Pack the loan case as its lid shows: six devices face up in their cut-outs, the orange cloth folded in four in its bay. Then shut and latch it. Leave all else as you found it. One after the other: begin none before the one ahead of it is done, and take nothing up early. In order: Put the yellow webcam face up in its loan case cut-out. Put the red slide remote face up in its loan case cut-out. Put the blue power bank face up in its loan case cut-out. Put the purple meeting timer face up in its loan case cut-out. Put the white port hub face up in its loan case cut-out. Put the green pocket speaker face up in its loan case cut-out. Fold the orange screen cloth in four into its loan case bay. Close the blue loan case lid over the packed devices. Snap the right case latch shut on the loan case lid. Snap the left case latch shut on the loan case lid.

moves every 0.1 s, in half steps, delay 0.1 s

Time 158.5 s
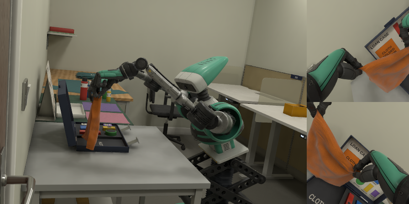C511 R441576642469594485416465458000t515536625i525548625m507548626r490543556l478541551e511559735 L453561593466594499594534504000t514461625i524453624m505453625r490457556l478458551e561570596

R540552510508500484500 L552552511501500483500e542514473
R544550510508500484500 L556550513501500483500
R543548512508500488500 L558552514500500487500
R546548511506500492500 L559552515501500489500
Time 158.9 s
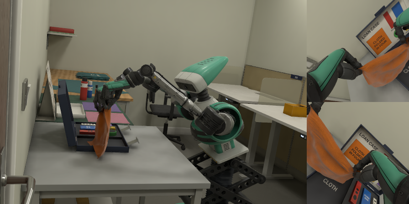C511 R449587644480597489413477457000t515536625i525548625m507548626r490543556l478541551e508561738 L464572595477597499597523504000t514461625i524453625m505453625r490457556l478458551e569574590

R547546513503500493500 L559552515502500492500
R549544512503500493500e494498526 L561550516502500492500
R549546514503500493500 L561552516500502491500
R549546512503500495500 L562552514502502492500
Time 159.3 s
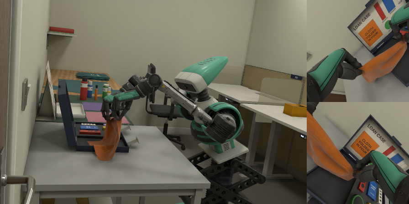C511 R459597646484598492412482457000t515536625i525548625m507548626r490543556l478541551e506562744 L476583599482598499598518504000t514461625i524453625m505453625r490457556l478458551e580579585

R549548512503500493500 L559552515502500492500
R549546512503500493500 L559552515502500492500
R549544512503500493500 L559552515499500493500
R543542512503500495500 L551548513501500494500
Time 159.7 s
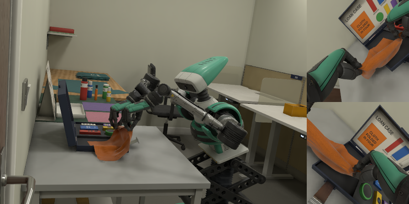C511 R469607649488599494411487456000t515536625i525548625m507548626r490543556l478541551e505563748 L489595602487599500599513504000t514461625i524453625m505453625r490457556l478458551e592584582

R515528505e498502504 L508526502
R486514498 L460506490e466492502
R467506491501500498500 L432494485
R465506490 L428492484
